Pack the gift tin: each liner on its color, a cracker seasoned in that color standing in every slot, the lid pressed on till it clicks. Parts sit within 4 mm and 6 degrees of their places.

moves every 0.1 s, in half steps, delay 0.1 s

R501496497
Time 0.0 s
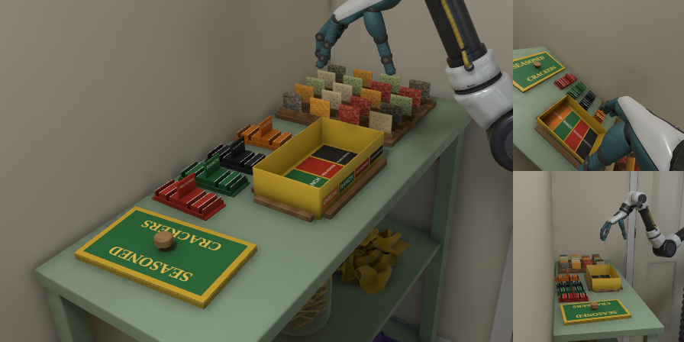C530 R535588486500600500410500544096t515488623i521606624m504606625r487607622l472604602e591602445

hold
Ri501500500r500489501l500498501
Ri502500500m501500500r500458494l502476507
Rm502500500r502436467l506446496
Rm502500500r503448447l507438468
Ri501500500r502475456l504462454
Rl502488462
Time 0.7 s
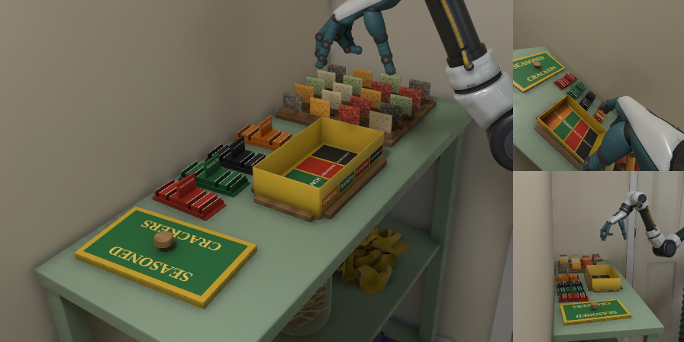C530 R535588486500600500410500544096t515488623i523606624m506606625r489543592l477551598e591602445

Rl500500484
Rr500501495l501500494
R501492496l500500498
R503480495e503484501
R503464495e506468500
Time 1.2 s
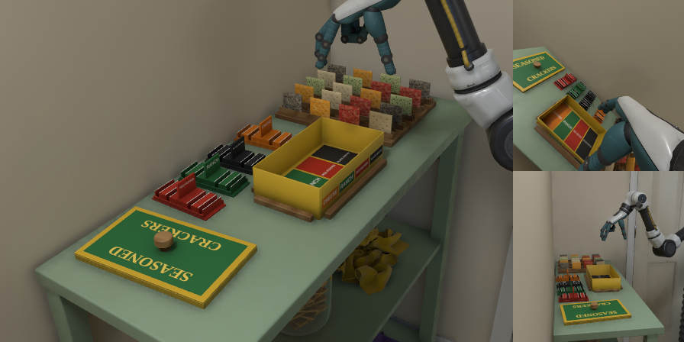C530 R535588486500600500410500544096t515488623i524605624m506606625r490540567l479539560e591602445

R503448497501500502500e508450499
R503440497e509442501
R501434497e507438502
R499442498e507442502
R499450498e506448500
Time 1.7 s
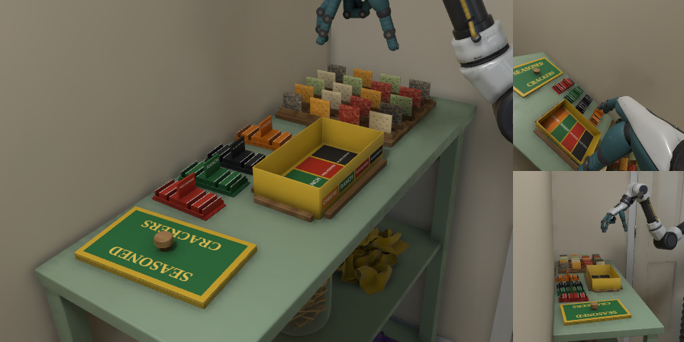C530 R536576485499600500410499544096t515488623i524605624m506606625r490540566l478539560e592591445

R499456498e508452499
R501452496e506450500
R501452496e506450500
R501452496e506450500
R501452497e506450500
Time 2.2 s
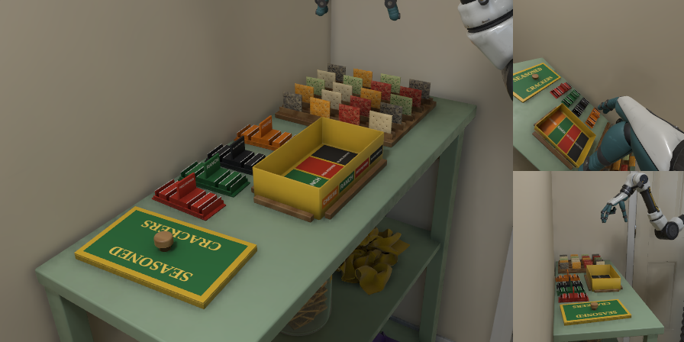C530 R536564486499600500410500544096t515488623i524605624m506606625r490540566l478539560e594578445

R501450497e504448501
R501454497e504452501
R499464496e506460498
R499476498e506472498
hold
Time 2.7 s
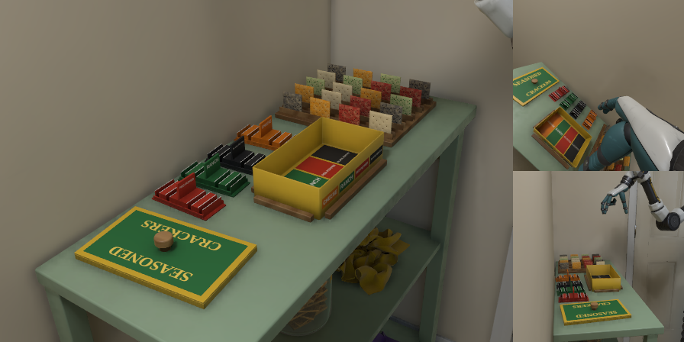C530 R536554486500600500410500544096t515488623i524605624m506606625r490540566l478539560e595567445

hold
hold
hold
hold
R506508504t500504501i500494501m500495500
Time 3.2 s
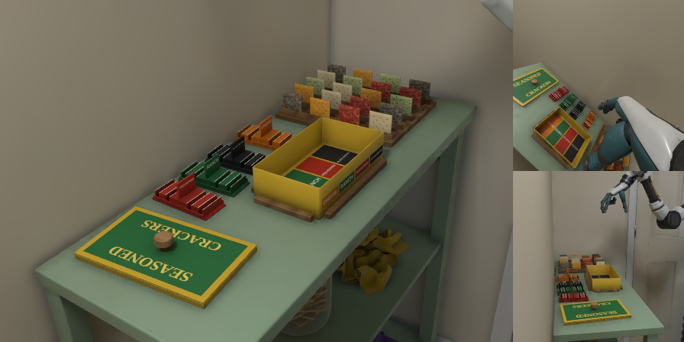C530 R535554486500600500410500544096t515488623i524605624m506606625r490540566l478539560e596565444

R509528516t500512501i500485501m500488500
R513556534502504499500t500511501i500486501m500488500
R518576549503508501500t500513500i500489500m500488500
R521592558503510503500t500512500i500489500m500488500
R524598561501510504500t500513500i500489500m500488500
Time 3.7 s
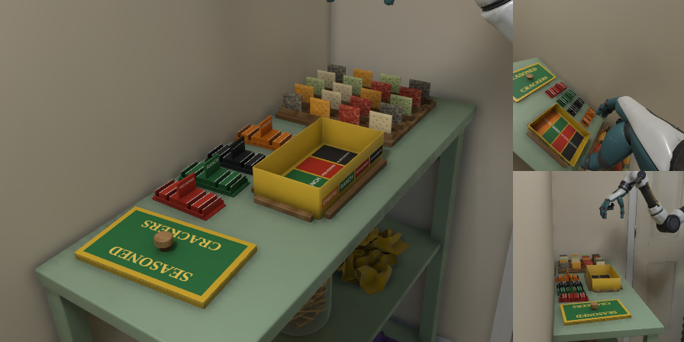C530 R537563492500600500411499546076t515500624i524590626m506593625r490540566l478539560e600572447

R524600561503510503500t500513500i500489500m500488500
R523602564503510503500t500506500i500498500m500498500
R523602564504510505500t501523497i499490499m500490498r500501498l501501498
R523604564504510505500t500499500i500498500m500499500r500501500l501500500
R525604563504510505500t501518496i499488498m500488497r500500498l500500499
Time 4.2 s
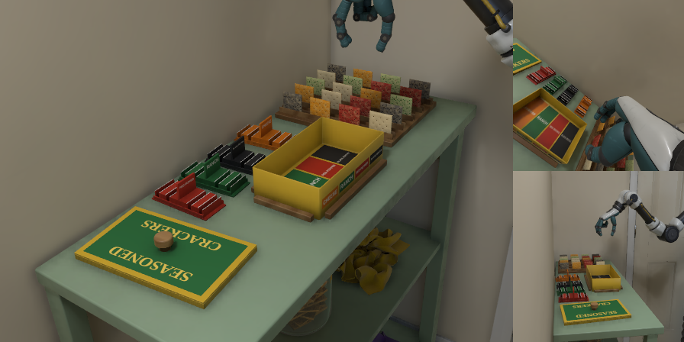C530 R543588508497600502415496553045t515518624i523577626m506580625r490540566l479539559e615587455

R523602564504510505500t499492501i501503500m500500501r500500501l500500501
R523598562503510503500
R521588556503510503500
R516570543
R512546530
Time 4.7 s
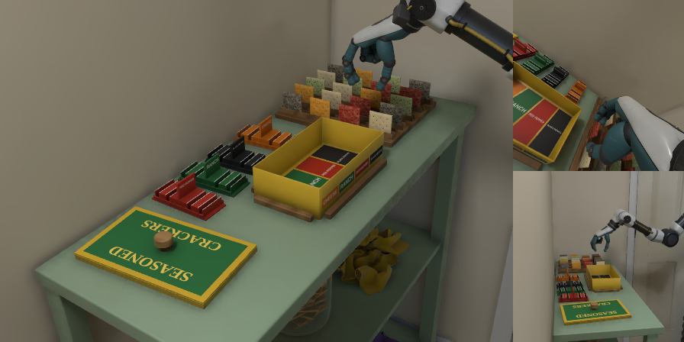C530 R548613523494600505420493560042t515519624i524576625m506575625r490540566l479539560e629594461

R506522513
hold
hold
hold
R501496497
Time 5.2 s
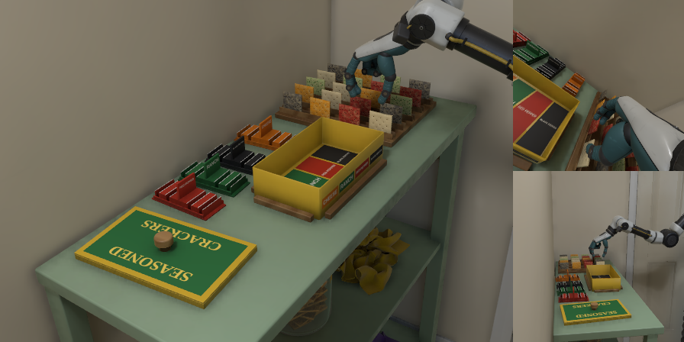C530 R549619527494600505421492561044t515518624i524576625m506576625r490540566l479539560e632595462

hold
R503492497
hold
R501492496
hold
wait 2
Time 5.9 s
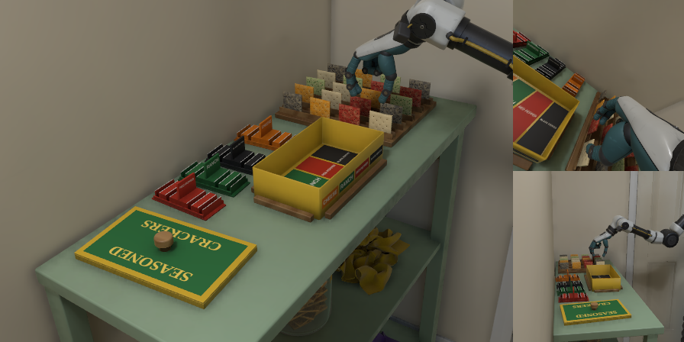C530 R549619527494600505421492561044t515517624i524576625m506576625r490540566l479539560e632595462

R501496497 B502501500
B507504502
B515509505
B524514508
B533519510
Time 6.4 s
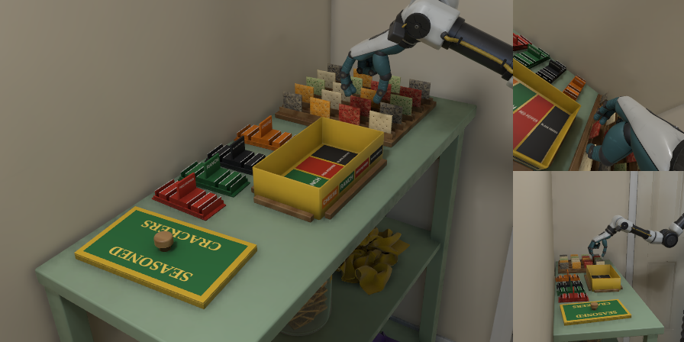C530 R545618526493600505420491560044t515517624i524576625m506576625r490540566l479539560e628595462

B539522511
B544525512
B546527513
B546528514
B545527514
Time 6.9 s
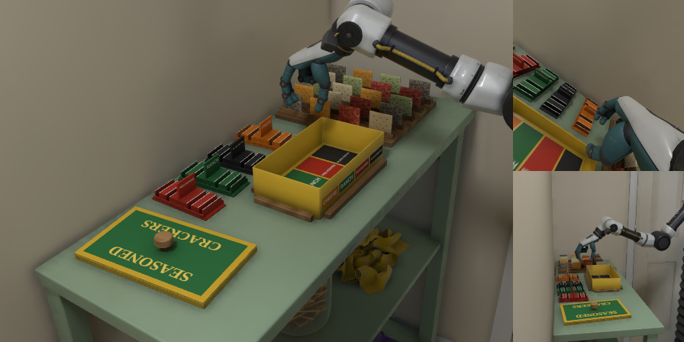C530 R514619519493600505418492556044t515517624i524576625m506576625r490540566l479539560e602595459

B542524513
B538521511
B531518509
B524514507
B515508505
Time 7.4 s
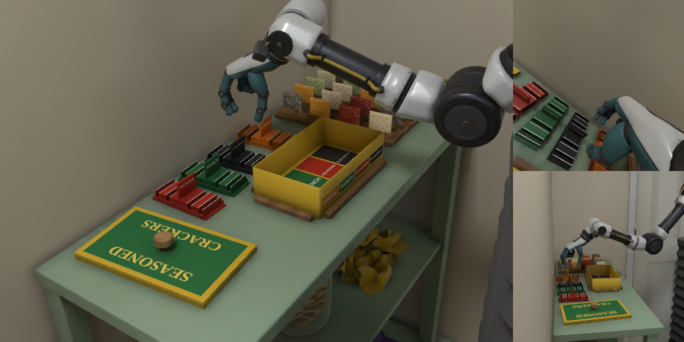C530 R486619512493600505416492553044t515517624i524576625m506576625r490540566l479539560e576595456

hold
hold
hold
hold
hold
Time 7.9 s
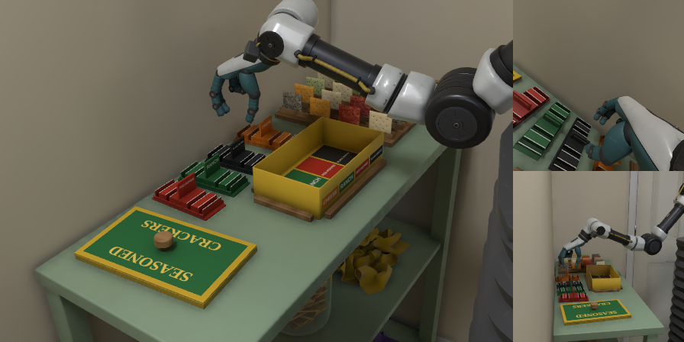C530 R484619511493600505415491553044t515517624i524576625m506576625r490540566l479539560e572596455

hold
hold
hold
hold
hold
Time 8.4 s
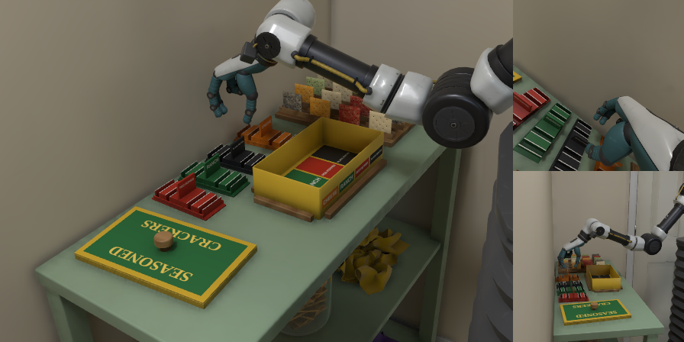C530 R483619511493600505415492553044t515517624i524576625m506576625r490540566l479539560e571595455

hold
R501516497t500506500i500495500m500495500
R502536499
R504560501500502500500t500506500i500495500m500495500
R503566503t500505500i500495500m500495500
